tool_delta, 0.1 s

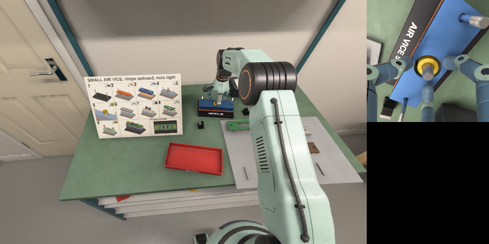R 183 628 637, 0 100 0, 7 0 100, 46, tips 0 -31 146, 27 15 147, -27 16 147. Base. Head -5 52. Camera 700, 0 79 62, 100 0 0

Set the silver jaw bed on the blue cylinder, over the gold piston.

R493498475500500500516t500488500i511506500m490506500 B500500500
